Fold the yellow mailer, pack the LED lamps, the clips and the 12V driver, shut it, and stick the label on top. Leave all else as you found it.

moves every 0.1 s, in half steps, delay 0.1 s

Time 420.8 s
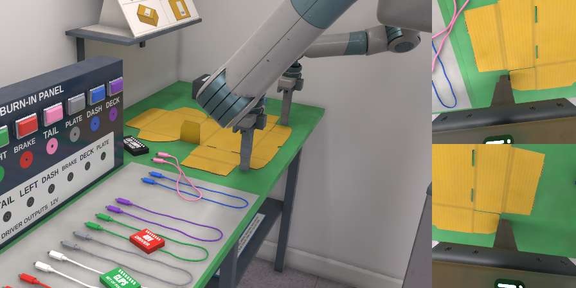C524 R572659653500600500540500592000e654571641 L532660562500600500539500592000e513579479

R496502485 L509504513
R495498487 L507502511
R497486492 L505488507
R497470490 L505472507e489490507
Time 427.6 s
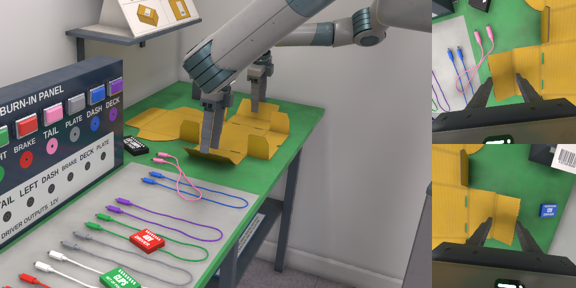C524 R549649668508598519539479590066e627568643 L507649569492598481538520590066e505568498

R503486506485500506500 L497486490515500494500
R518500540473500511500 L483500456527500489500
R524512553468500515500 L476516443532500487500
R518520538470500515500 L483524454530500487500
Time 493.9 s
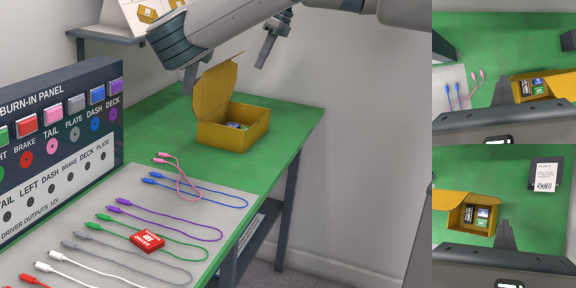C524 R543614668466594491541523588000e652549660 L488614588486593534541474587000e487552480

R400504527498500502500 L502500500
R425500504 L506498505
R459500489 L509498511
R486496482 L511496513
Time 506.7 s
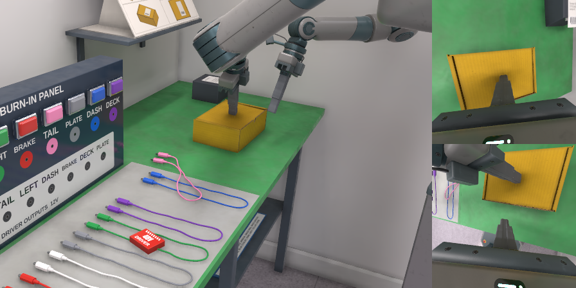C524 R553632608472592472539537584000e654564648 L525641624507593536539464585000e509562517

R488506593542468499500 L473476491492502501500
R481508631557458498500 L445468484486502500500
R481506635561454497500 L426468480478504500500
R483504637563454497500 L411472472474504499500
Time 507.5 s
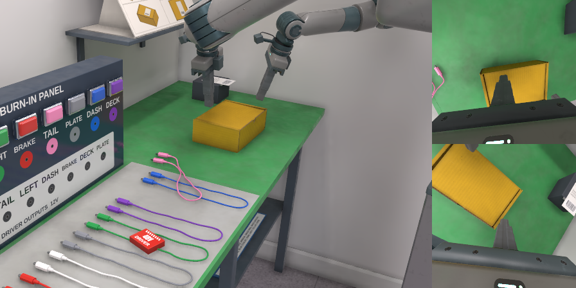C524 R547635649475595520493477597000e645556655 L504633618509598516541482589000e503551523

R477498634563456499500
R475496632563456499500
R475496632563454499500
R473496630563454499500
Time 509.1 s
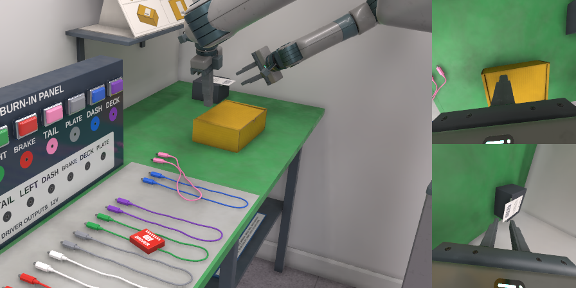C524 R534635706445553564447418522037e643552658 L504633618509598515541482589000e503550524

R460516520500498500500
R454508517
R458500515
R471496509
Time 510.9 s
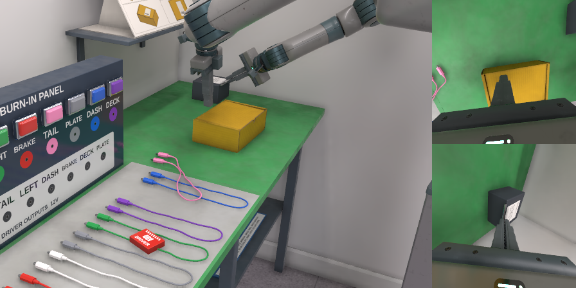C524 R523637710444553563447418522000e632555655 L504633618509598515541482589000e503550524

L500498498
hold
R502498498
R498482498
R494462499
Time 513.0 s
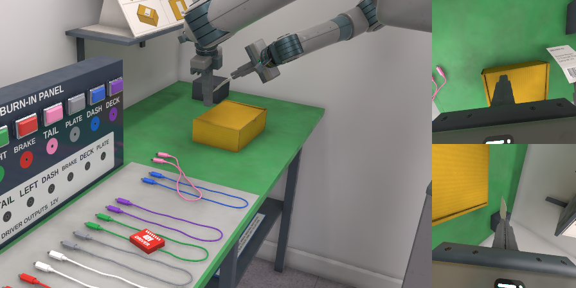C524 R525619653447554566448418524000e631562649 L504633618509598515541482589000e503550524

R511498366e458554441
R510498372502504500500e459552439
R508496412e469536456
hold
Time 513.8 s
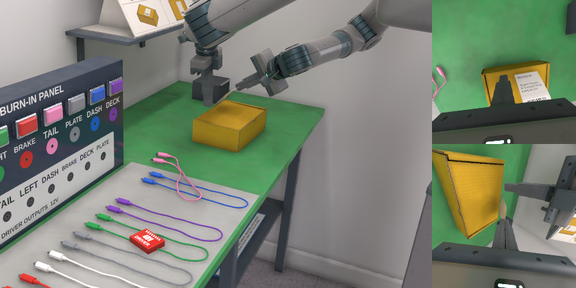C524 R528619627449553567448418525000e624571639 L504633618509598515541482589000e503550524

hold
R500514498 L500492496500500500532
R504532498 L502486498
R513548493 L509486505498500502500e502486516
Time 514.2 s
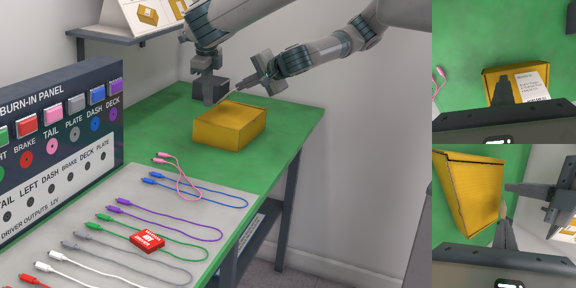C524 R528620627449553567448418525000e624571639 L504633618509598515541482589006e503550524

R524552487 L525488515495500506500
R528552483 L551494534490502513500
R528550485 L573500550486502519500
R523546489 L580508557483502522500
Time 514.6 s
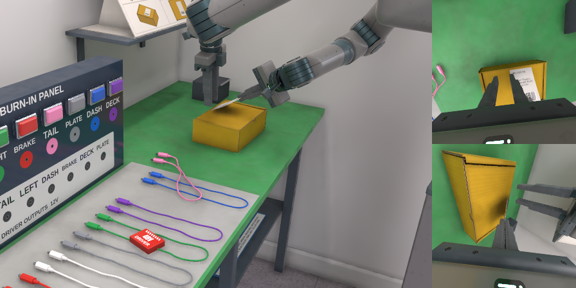C524 R531629626449553567448418525000e627575636 L508631621506599513542486590032e505548528

R517538492 L571518550486502521500
R507526495 L545532529490500513500
R500512496 L521540508
R498504496 L504540496500500502500
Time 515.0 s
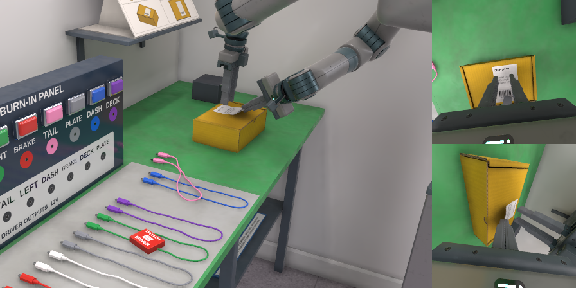C524 R534636625448553567448418525000e629577633 L520635631494600503544499590032e521546545

L501532494
L502520496
L502508498
hold
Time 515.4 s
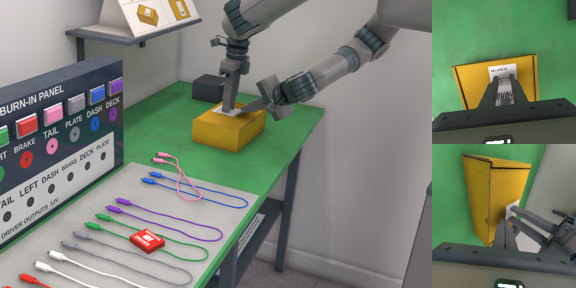C524 R533637624449553567448418525000e629577633 L521641630494600503544500590032e525548547

hold
R500496498 L500506496
hold
hold
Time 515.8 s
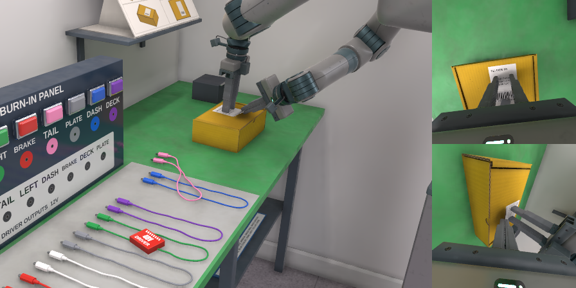C524 R534638624449553567448418525000e629577633 L521641631494600503544500590031e525548547

R504490496500500502514e497494508
R509486495
R519484490
R532488481
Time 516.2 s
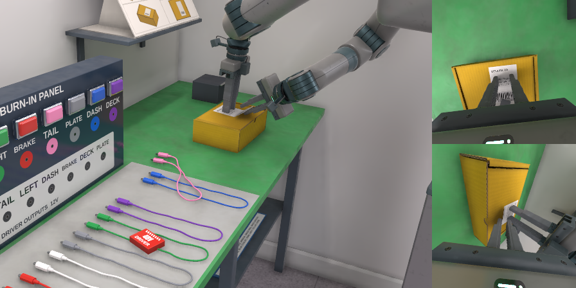C524 R534636624448553567449418526014e629577634 L521641631494600503544500590032e525548547

R543488477
R551492474
R562508469 L498496498
R562526467 L494490499
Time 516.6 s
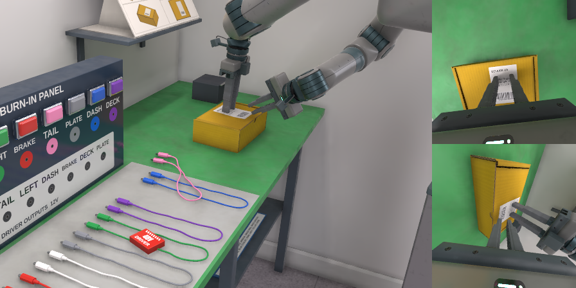C524 R541635621448553567449418526014e633577634 L521641631494600503544500590032e526548547

R543550475e520516482 L477486507
R517562490 L462488516
R494556501 L464498514
R485538504 L479510508
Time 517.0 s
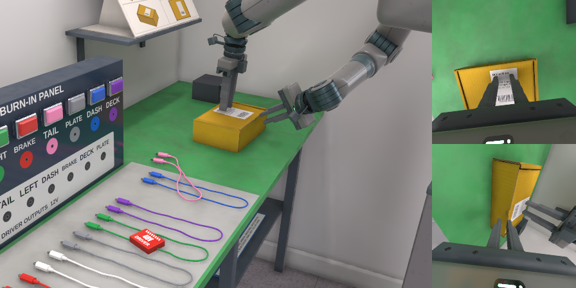C524 R549642617448553567449418525014e638580631 L518640632494600503544500590032e526547549

R490518503 L494510499
L502504496
L513504489
L526504483
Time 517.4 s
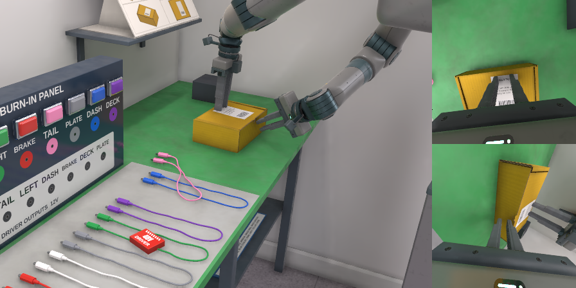C524 R547647618448553567449418525014e637581629 L515641634494600503544500590032e529545551

L543504475e479516475
R498498500 L556506468
L565506463
L569506461
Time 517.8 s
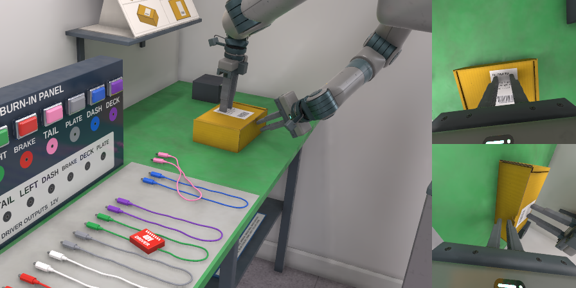C524 R547647618448553567449418525014e637581629 L521641630492600504544500590032e524549545

L567506463
L562506467
L551506472
L537504478
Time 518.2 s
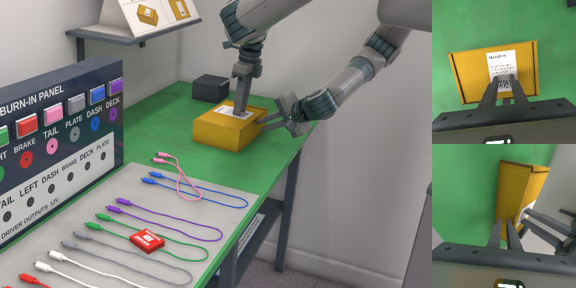C524 R547647618448553567449418526014e637581629 L532641625492600504544500590032e522553541

L524504487
hold
hold
hold
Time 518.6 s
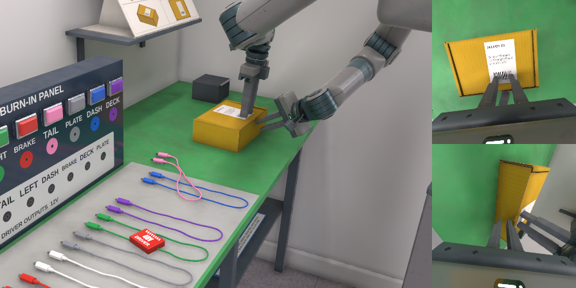C524 R547647618448553567449418525014e637581629 L536641624493600503544500590032e522554540

hold
R517492492500500500508 L497486488502500500513
R534488488 L488470479504500502500e462492478
R551480498 L468456460511498505500e431492450
R553472516 L454452443515498508500
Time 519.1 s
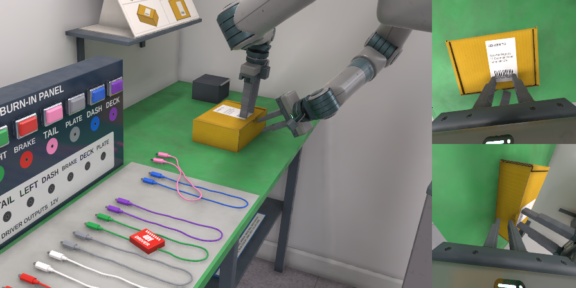C524 R549646617448553567449418526022e639581630 L535640622493600504544499590045e520554538

R553464534 L442454427521498510500
R549460546502500500500e545460549 L436454420523498511500
R550458554 L435456418523498511500
R550458556 L435456418523498511500
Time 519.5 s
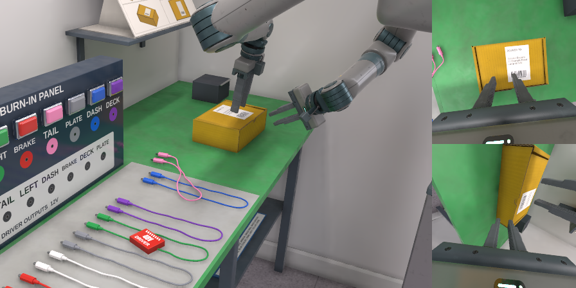C524 R559641622448554567448418526022e647576636 L526632611486598516543491590045e504554522

R550458556 L435456418523498511500e433490380
R547460551 L438456421523498511500e442488385
R532472536 L458468443515498508500e463488421
hold
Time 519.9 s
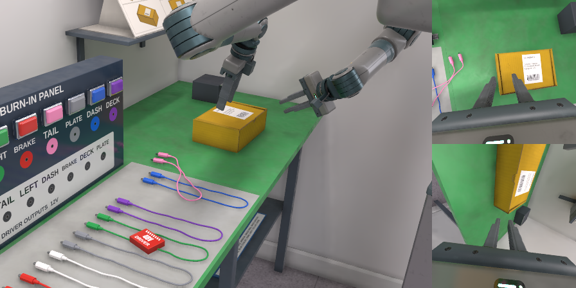C524 R567634633448553567448418525022e656567645 L514624597480593530543481588045e492552500

hold
R500498500 L500500500
hold
hold
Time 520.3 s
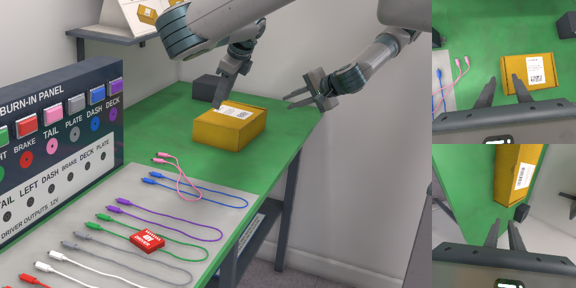C524 R569632635448553567449418525022e659565647 L512622593478592532543479588045e490552495

hold
hold
hold
hold
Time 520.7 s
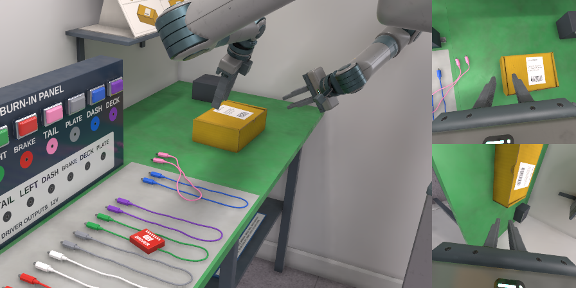C524 R569632635448553567449418525022e659565647 L512622593478592532543479588045e490552495

hold
hold
hold
hold
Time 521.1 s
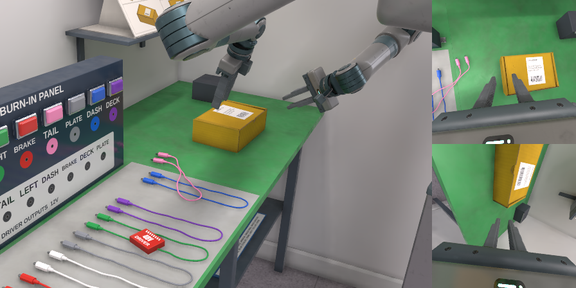C524 R569632635448553567449418525022e659565647 L512622593478592532543479588045e490552495

hold
hold
hold
hold
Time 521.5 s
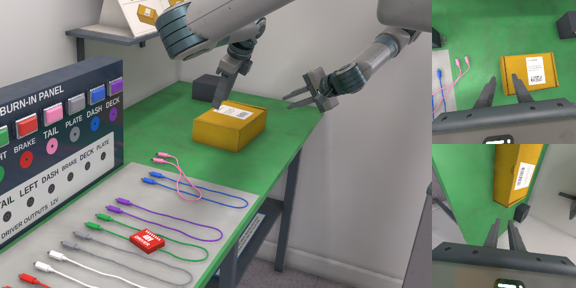C524 R569632635448553567449418525022e659565647 L512622593478592532543479588045e490552495

done
